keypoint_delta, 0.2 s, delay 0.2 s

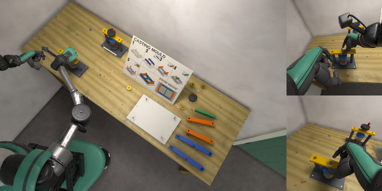R -483 1115 656, -40 87 28, 59 1 81, 19, tips 15 24 124, 16 72 125, 6 45 64, -10 42 57, -22 42 51. L -589 1050 563, 44 89 -7, -24 5 -97, 19, tips 17 -23 106, 17 -70 108, 6 -43 74, -10 -40 66, -21 -39 59. Base. Camera 1282, 0 95 33, 100 0 0

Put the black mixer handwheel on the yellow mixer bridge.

R545483447480488506485487517t500494500i499503500m500498510r500499507l501497506 L500500500499500495501499504t500501500i500500500m500500500r500500499l500500500 B500500500
